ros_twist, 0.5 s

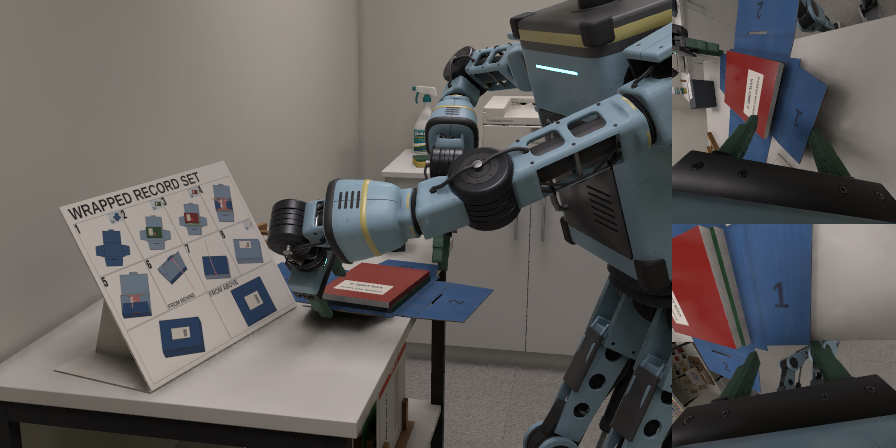R 257 -263 23, 20 43 -88, -39 -79 -47, 70. L 529 -14 57, -41 -57 -71, 42 58 -70, 70. Base. Camera 797 1501 564, -17 -95 -24, -98 18 -1

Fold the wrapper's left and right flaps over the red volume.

right_twist: {linear: {x: 0.004, y: -0.004, z: 0.029}, angular: {x: 0.15, y: -0.07, z: 0.00}}
right_gripper: {position: 0.070}
left_twist: {linear: {x: 0.000, y: 0.000, z: 0.000}, angular: {x: 0.00, y: 0.00, z: 0.00}}
left_gripper: {position: 0.070}
cmd_vel: {linear: {x: 0.000, y: 0.000}, angular: {z: 0.000}}
